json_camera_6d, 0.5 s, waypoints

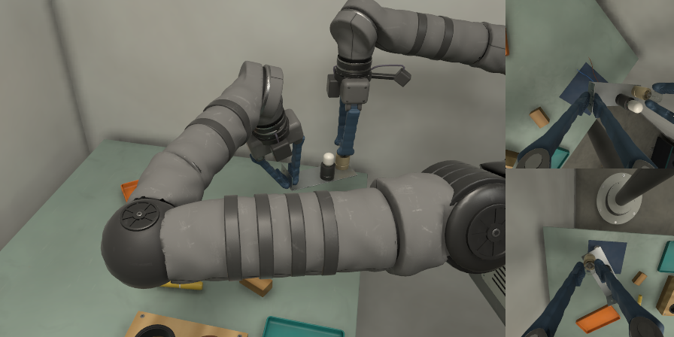R 190 -51 973, 2 81 59, 0 59 -81, 21. L 71 20 946, 25 59 77, 91 -41 2, 1. Camera 733, -1 -81 -59
{"right": {"position": [0.190, -0.051, 0.973], "rotation": [1.000, -0.012, -0.012, -0.003, 0.589, -0.808], "gripper": 0.021}, "left": {"position": [0.071, 0.020, 0.946], "rotation": [-0.330, -0.697, 0.637, 0.910, -0.414, 0.018], "gripper": 0.001}}

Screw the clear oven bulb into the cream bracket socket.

{"right": {"position": [0.190, -0.050, 0.973], "rotation": [0.998, 0.024, -0.061, -0.063, 0.589, -0.806], "gripper": 0.031}, "left": {"position": [0.071, 0.020, 0.946], "rotation": [-0.330, -0.697, 0.637, 0.909, -0.417, 0.015], "gripper": 0.000}}
